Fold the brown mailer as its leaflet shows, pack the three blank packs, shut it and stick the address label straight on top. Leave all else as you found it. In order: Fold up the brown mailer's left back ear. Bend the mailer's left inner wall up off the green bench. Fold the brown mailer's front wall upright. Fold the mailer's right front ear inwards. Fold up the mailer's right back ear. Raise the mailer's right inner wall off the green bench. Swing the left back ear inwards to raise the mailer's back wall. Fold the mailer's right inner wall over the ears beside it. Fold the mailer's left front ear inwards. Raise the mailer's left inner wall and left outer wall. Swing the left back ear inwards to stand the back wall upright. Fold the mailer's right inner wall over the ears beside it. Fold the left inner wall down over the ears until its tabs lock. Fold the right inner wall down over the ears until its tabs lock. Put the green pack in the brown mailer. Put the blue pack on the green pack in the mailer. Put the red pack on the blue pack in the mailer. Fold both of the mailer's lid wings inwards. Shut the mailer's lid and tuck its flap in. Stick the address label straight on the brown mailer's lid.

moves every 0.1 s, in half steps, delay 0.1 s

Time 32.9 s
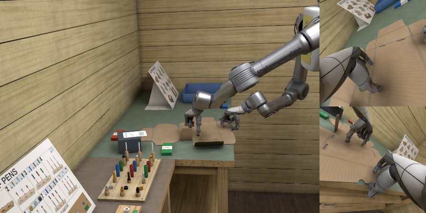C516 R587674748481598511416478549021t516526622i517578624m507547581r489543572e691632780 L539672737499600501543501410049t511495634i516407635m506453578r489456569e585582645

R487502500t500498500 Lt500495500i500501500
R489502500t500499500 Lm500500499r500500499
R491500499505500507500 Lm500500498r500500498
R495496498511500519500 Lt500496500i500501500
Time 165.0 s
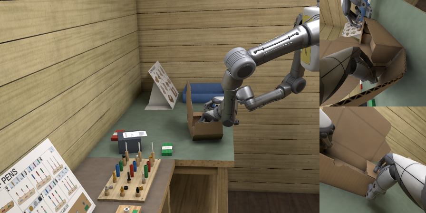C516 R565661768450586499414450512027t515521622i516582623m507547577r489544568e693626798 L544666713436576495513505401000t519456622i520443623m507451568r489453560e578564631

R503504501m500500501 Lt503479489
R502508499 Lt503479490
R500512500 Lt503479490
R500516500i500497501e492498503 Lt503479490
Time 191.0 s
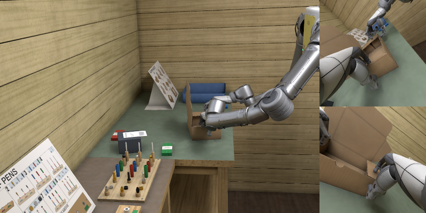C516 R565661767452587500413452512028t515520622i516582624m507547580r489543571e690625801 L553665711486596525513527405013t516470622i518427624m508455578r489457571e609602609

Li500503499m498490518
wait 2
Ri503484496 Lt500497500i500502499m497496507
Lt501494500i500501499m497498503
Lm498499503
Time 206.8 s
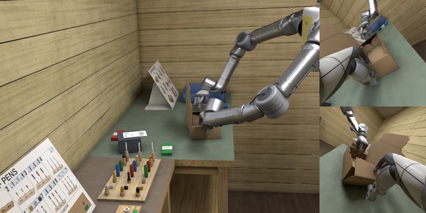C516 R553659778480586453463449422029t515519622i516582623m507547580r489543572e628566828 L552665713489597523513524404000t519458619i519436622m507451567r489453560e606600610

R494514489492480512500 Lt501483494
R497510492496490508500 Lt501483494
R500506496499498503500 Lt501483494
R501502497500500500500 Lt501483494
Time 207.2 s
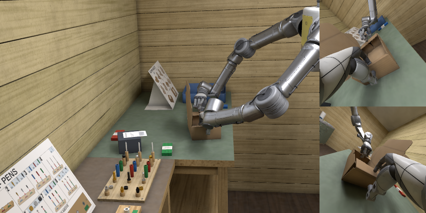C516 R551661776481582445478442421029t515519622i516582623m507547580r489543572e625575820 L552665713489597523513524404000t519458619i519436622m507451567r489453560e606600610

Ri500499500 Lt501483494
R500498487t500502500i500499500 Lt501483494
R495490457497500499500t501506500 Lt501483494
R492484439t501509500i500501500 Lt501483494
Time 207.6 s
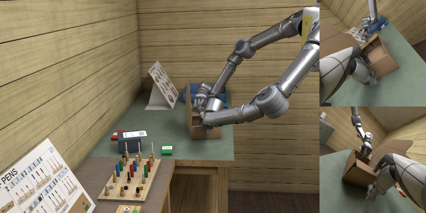C516 R551661775481581445478442421029t515520622i516582623m507547580r489543572e625575820 L552665713489597523513524404000t519458619i519436622m507451567r489453560e606600610

R497492456499496503500t500504500i500499500 Lt501483494
R502502482502492506500i501494499m500500499r500500499 Lt501483494
R505508496503490508500t499499499m500500498r500500498 Lt501483494
R504508499503490508500t500503499i501493499m500500497r500500497 Lt501483494
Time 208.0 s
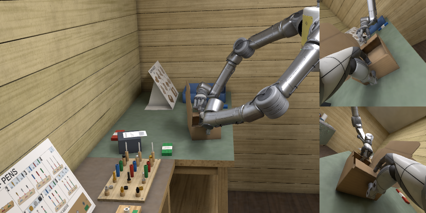C516 R550660767481581444482441421024t515524622i517581623m507547580r489543571e623574819 L552665713489597523513524404000t519458619i519436622m507451567r489453560e606600610

R504510499505490507500t500504499r500501498 Lt501483494
R502508499506490504500t500505500 Lt501484494
R503508501t500504500i500497500m500500499r500500499 Lt501484494
R503506501501498502500t500504500i501496500 Lt501483494
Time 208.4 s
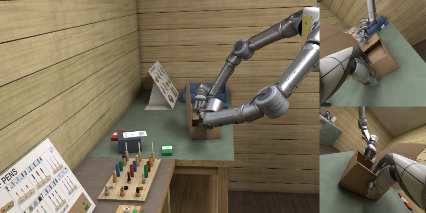C516 R551661767482582445491443418020t516526621i517577623m507547577r489544568e622576816 L552665713489597523513524404000t519458619i519436622m507451567r489453560e606600610

Rt500503500i501495499 Lt501483494
Rt500503500i501494499 Lt501483494
R501502497t500503500 Lt501483494
Rt499503500 Lt501483494
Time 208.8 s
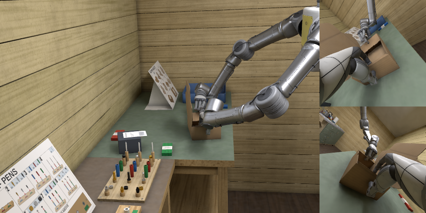C516 R551662768481582445492443418017t516528621i518575623m507547576r489544568e622577816 L552665713489597523513524404000t519458619i519436622m507451567r489453560e606600610

Rt499503500 Lt501483494
Lt501483494
R501502497 Lt501483494
R502506499 Lt501483494
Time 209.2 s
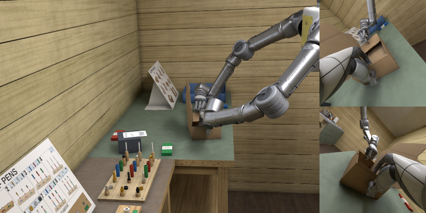C516 R551662768481582445492443418016t516529621i518574623m507547576r489544568e622577816 L552665713489597523513524404000t519458619i519436622m507451567r489453560e606600610

R500510500 Lt501484494
R501514502t500504500i501495499 Lt501484494
R501516504 Lt501483494
R501520504t499504500 Lt501483494
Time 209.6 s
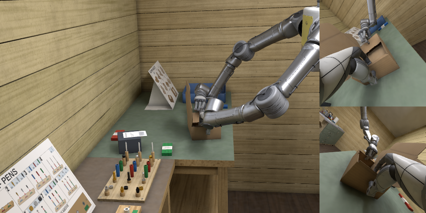C516 R551663769481582445492443418014t516530622i518573623m507548575r489544568e622578814 L552665713489597523513524404000t519458619i519436622m507451567r489453560e606600610

R502522499t500503499i500495499 Lt501484494
Rt500503499 Lt501484494
Lt501484494
Rt500503500 Lt501484494
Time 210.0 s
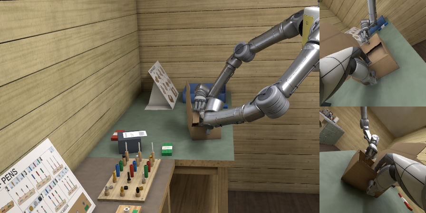C516 R551663769481581445492443418013t517532621i518572623m507549574r489544568e622580813 L552665713489597523513524404000t519458619i519436622m507451568r489453560e605600611

Rt500503500 Lt501484495
Lt501484495
Lt501484495i503518491
Lt501485495
Lt501485494i502518490
R503518497 Lt501486495
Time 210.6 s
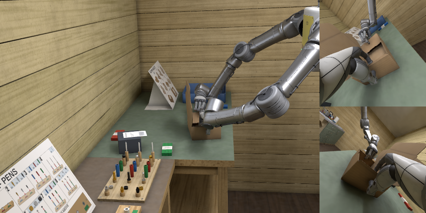C516 R551663769481582445493443418013t517532622i518573623m507550574r489544568e622580813 L552665713488597523513524404000t519457619i523436623m507451568r489453560e605600611

R503512497 Lt501486495i500517490
R502506495m500498501r500501499 Lt501485495i503517491
R502498489t500502499 Lt501486495
R503492484t500503499m500498500r500501498 Lt501486495i495515492
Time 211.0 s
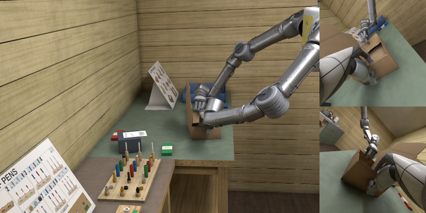C516 R551663769481582446492444418012t517532622i518572623m507549574r489544567e622579814 L552665713489597523513524404000t519458620i527437623m507451567r489453560e606600610

R503492486t500504499m500499498r500500498 Lt501485495i491512493
R502494489i500497499m500500497r500500497 Lt501485495i494514492
R501498491m500500497r500501497 Lt501486495
Lt501486495
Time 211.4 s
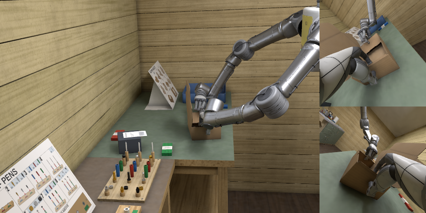C516 R551662768481582446492444418015t516529622i518571623m507547573r489545565e622577816 L552665713488597523513524404000t518459620i519437623m507451567r489453560e606600610

Rm500500499 Lt501486495i503514492
Lt501486495
R502500493t501508498m500500501r500499501 Lt501487495
R502506495m500500503r500499503 Lt501487495
R501510497m500500503r500499503 Lt501487495
R502512499m500500503r500499503 Lt501487496
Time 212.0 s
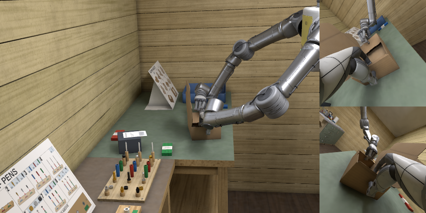C516 R551662768481582446492444418014t516529622i518571623m507547572r489545564e622577815 L552665713489597523513524404000t518459620i519437622m507451566r489453560e606600610

R502514499t501505499 Lt501486495
R502518499 Lt501486495
R502520499m500499502 Lt501486495
R502520499t500502500i501496499 Lt501487495
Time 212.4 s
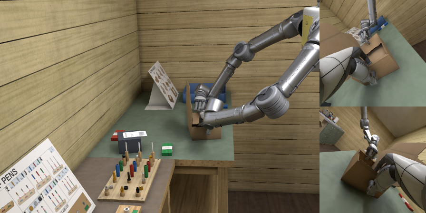C516 R551663768481581445492443418012t517532621i518571623m507549574r489544567e622579814 L552665713488597523513524404000t518459620i519437622m507451567r489453560e606600610

Rt500503500i501495499 Lt501487495
R501518497t500504500 Lt501487495
Rt500505500i501494498m500498502 Lt501487495
Rt500505499i501493498m500498501 Lt501487495
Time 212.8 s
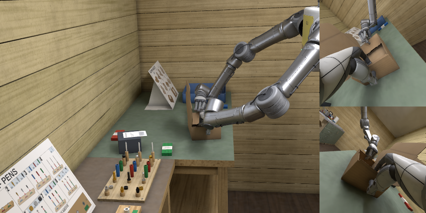C516 R551663769481581445492443418010t517533621i518570623m507549574r489544567e622580813 L552665713488597523513524404000t518459620i519437622m507451567r489453560e606600611

Rt500505499r500500499 Lt501487495
Rt500505499i501493498 Lt501486495
Rt500506499i501493498 Lt501486495
Lt501486495
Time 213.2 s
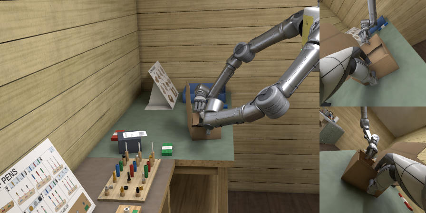C516 R551664769481582445492443418008t517535621i519569623m507549573r489544566e622580813 L552665713489597523513524404000t518459620i519437622m507451566r489453560e606600610

Rt500508499i501491497m500498501 Lt501487495
R505518496t500508498i501490496m500498500r500501499 Lt501486495
R505522496503500497500t500509498 Lt501486495
R505526496507500495500t501510497i502489495 Lt501486495
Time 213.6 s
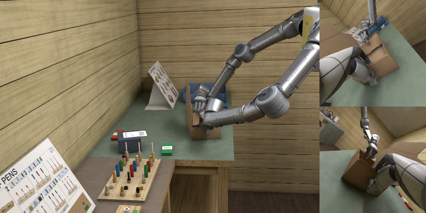C516 R550664769481582446492443418007t517535621i518568624m507549573r489544566e622580813 L552665713489597523513524404000t518459620i519437622m507451566r489453560e606600610

R505528496513498495500t501510497i502488495m500498500r500500499 Lt501487495
R505530496521498492500t500511497m500498500 Lt501487495
R505532496526498490500t501511497i502487495 Lt501487495
R505532496528498490500t501512496 Lt501487495
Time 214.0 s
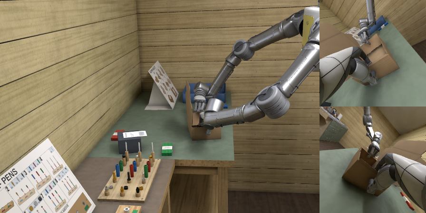C516 R550664769483587453492452413006t517536621i518567623m507550570r489545565e620575815 L552665713488597523513524404000t518459620i519437622m507451567r489453560e606600611

R505534496528498490500t501512495i503487494m500498502r500501499e476476486 Lt501487495
R504536499526498490500t501514495i503485494 Lt501487495
R504538500524498491500t501515495 Lt501487495
R504540500519500493500t501516494i502486494r500500499 Lt501487495
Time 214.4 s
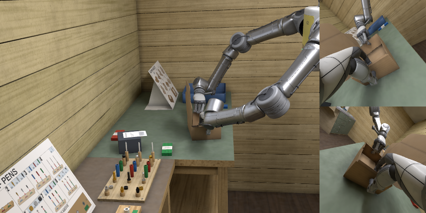C516 R550664769487595471492470405004t518537621i520564622m507549566r489546564e616565815 L552665713488597523513524404000t518459620i519437622m507451567r489453560e606600611

R505542502t501517494i502485494m500499504 Lt501487495
R506544504500500494500t501517493i502486493r500500499 Lt501487495
Rt501518493i502486492 Lt501487495
Rt502519493i503486492m500499504r500500499 Lt501487495
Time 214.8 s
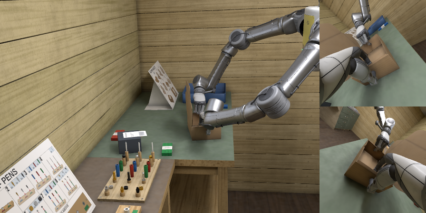C516 R550665769487597479493478403002t518537621i520561622m507549565r489546563e615562815 L552665713488597523513524404000t518459620i519437622m507451567r489453560e606600611

Rt502520493i503485492m500499503r500501499 Lt501487495
Rt502520492r500501499 Lt501487495
Rt502521492r500501499 Lt501487495
Rt502521492 Lt501487495
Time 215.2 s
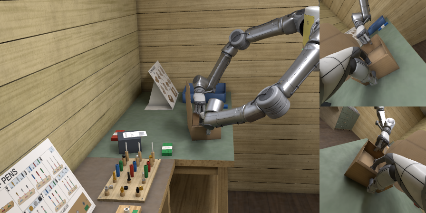C516 R550665769487597480492479403001t518537621i527559621m507550566r489546561e615562815 L552665713488597523513524404000t518459620i519437622m507451567r489453560e606600611

Rt502521492m500499502r500500499 Lt501487495
R506542504t502521493i495488493 Lt501487495
R506540504t502521493 Lt501487495
R504536505t502520493 Lt501487495
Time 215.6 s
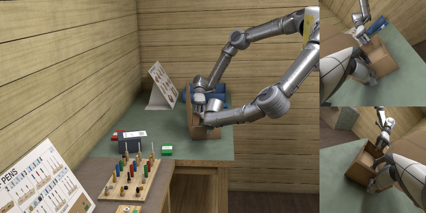C516 R550665769487597480492479403001t518537621i527559621m507550566r489547560e615562815 L552665713488597523513524404000t518459620i519437622m507451567r489453560e606600611

R504530505489500493500t502520493 Lt501487495
R505524507482500496500t502519493 Lt501487495
R505520507474500499500t502519493i496488493 Lt501487495
R505516507470502500500t502518493 Lt501487495
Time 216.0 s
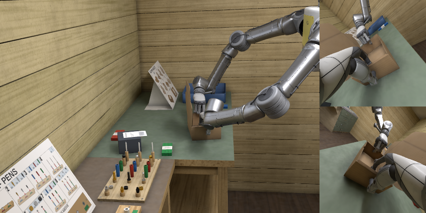C516 R550665769487595473493472404002t518537621i526560622m507551567r489547560e616564816 L552665713489597523513524404000t518459620i519437622m507451566r489453560e606600611

R506514504468504501500t501518493i496488492 Lt501487495
R506512504473504501500t502517494 Lt501486495
R505510502484502502500t502517494 Lt501486495
R504508499t501517494i503485491 Lt501486495
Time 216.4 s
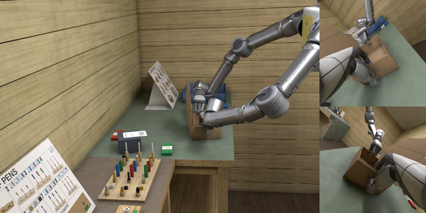C516 R551664769484588456492454411003t518538621i519563623m507550568r489547560e619573815 L552665713489597523513524404000t518459620i519437622m507451566r489453560e606600610

Rt501518494i503483490 Lt501486495
R504512499t501519493i504483489 Lt501486495
R504520499t501519493 Lt501486495
R503526497501500497500t501518494i497484490 Lt501486495
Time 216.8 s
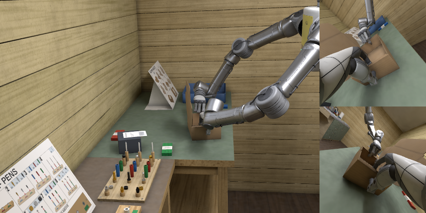C516 R551665769484588455493453412002t518538621i521563623m507550568r489547560e620574815 L552665713489597523513524404000t518459620i519437622m507451566r489453560e606600610

R503528497513500495500t501519494 Lt501487495
R503528497523500492500t501519493i503483489 Lt501487495
R504528494526498490500t501518494i501484490 Lt501487495
R504530494526498490500t501516494i500485491 Lt501486495
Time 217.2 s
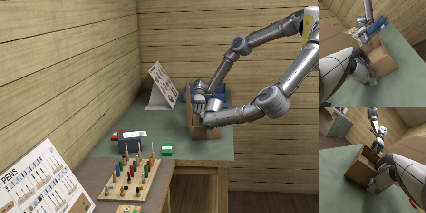C516 R550665769486593465493464407000t518540620i522562623m507551567r489547560e618570815 L552665713488597523513524404000t518459620i519437622m507451566r489453560e606600611

R504532494523500492500t501515495 Lt501486495
R505534496517502494500t501515495 Lt501486495
R504536499507500495500t501515495i503486492 Lt501487495
R504536500498500494500t501515495 Lt501486495
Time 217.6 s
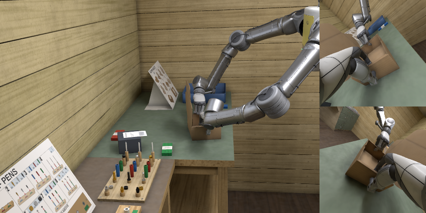C516 R550666769488597479492478403000t518540620i519561622m507549565r489547560e615563815 L553665713488597523513524404000t518459620i519437622m507451567r489453560e606600611

Rt501514495 Lt501486495
R506536498500500496500t501514495i502487492 Lt501486495
Rt501514495 Lt501487495
Rt501515495 Lt501486495
Rt501515495i502486492 L503514501t501486495e501502502
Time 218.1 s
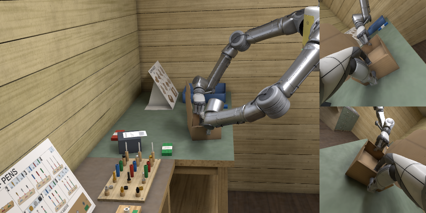C516 R550666769488597478493477403000t518540620i520561622m507549565r489547560e615564815 L553665713489597523513524404000t518459620i519437622m507451566r489453560e606600611

Rt501516495 Lt501486495e482482498
Rt501516495 Lt501486495e468462495
Rt501516495 Lt501486495e464458496
Rt501516495 Lt501486495e468462501
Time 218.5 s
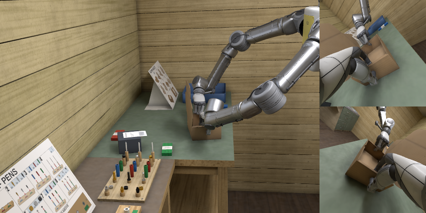C516 R550666769488597478493477403000t518540620i519561622m507549564r489547560e615564815 L553665713489597523513524404000t518459620i519437622m507451566r489453560e602595610

Rt501515495 Lt501486495e474466503
Rt501515495 Lt501486495e479472506
Rt501515495 Lt501486495e482478504
Rt501515495 Lt501486495e487484505
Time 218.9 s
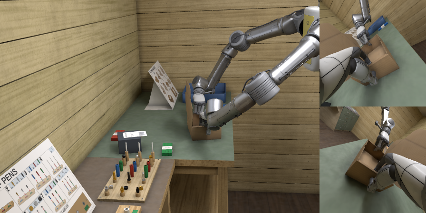C516 R550666769488597478493477403000t518540620i519561622m507549564r489547560e615564815 L553665713489597523513524404000t518459620i519437622m507451567r489453560e595586610

Rt501516495 Lt501486495e489488506
Rt501516495 Lt501486495e491490505
Rt501516495 Lt501486495e493492505
Rt501516495 Lt501486495
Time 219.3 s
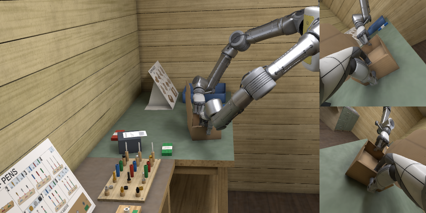C516 R550666769488597478493477403000t518540620i519561622m507549564r489547560e615564815 L553665713489597523513524404000t518459620i519437622m507451567r489453560e591581610

Rt501515495 Lt501486495e499498503
Rt501515495 Lt501486495
Rt501515495i503487492 L500514500t501487496i502513493
R506528500t500507498i501494497m500500502 L500510500t500494498i501507497
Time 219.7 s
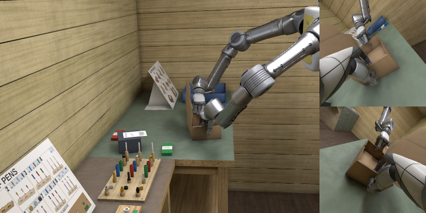C516 R550666769488597478493477403000t518540620i520561622m507549564r489547560e615564815 L553665713489597523513524404000t518459620i519437622m507451567r489453560e590579610

R506514500t500499500i499500500m500500501e495502493 L502504499t500501500i501500500
R506508498i498500500e493494492 L502502499i500499500
R506506498t500499500i499501500e498504494 Lt500501500
R504500500t500499500m500500501e500504496 L502496499t500501500i500499500
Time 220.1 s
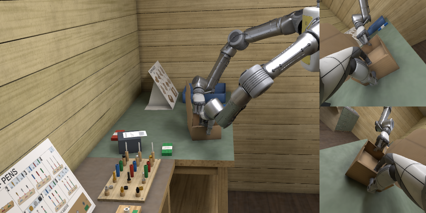C516 R550666769490597478492477403001t518538620i519562623m507550564r489547560e614562815 L553665713489597523513524404000t518460620i519436623m507451566r489453560e590578609

R504492500t500498501i500503500m500500502r500499501e499496496 L502488499t500502500i500499500
R504480500t499494501i499507500m500498503r500499502 L502478499t499506501i499495500m500500501r500501501
R504470499t498489501i499511500m500497508r500499505 L504470499t498510501i498491500m500501506r500502505
R504462499t498488501i498511500m500498509r500498507 L503464497t498512501i498489500r500503507
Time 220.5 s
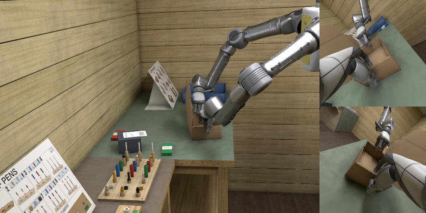C516 R551663769490597478492478403008t517534621i518568623m507548567r489546562e615559817 L552662713489597523513524404006t517464621i519432623m507451568r489454561e589576609

R504456499m500500509r500498507 L503458497t498509501m500500506r500502507
R509456514501518497500t499496501i499503501m500500506r500499505 L510456488499482496500t499506501m500500506r500501505e507486472
R516458532504544492500m500500504 L519460470497456492500i500499501m500500506r500500503e537520444
R525458544505562490500 L532464454494440489500m499501504r500500502
